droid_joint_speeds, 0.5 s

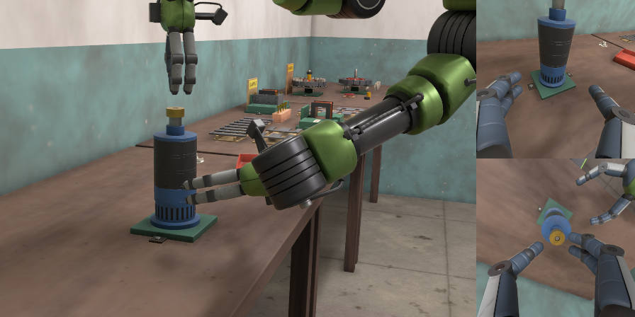R joints -48 35 72 -40 -111 -90, 509 164 259, -2 3 -100, -57 82 4, 38, tips 0 -28 145, 12 27 146, -12 27 146. L joints 44 -14 83 65 -109 -16, 406 227 105, 80 -50 -34, -53 -85 0, 105, tips 0 62 146, 12 -60 147, -12 -60 147. Torso joints 771. Base. Camera 136 1079 357, 27 -94 -23, -96 -28 2

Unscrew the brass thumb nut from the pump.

[0.00, 0.02, -0.05, 0.00, 0.01, 0.03, 0.67, 0.000, 0.002, 0.000, 0.000, -0.003, 0.000, 0.000, -0.003, 0.000, 0.00, 0.00, 0.00, 0.00, 0.00, 0.00, 0.17, 0.000, 0.000, 0.000, 0.000, 0.000, 0.000, 0.000, 0.000, 0.000, 0.000, 0.000, 0.000, 0.000]
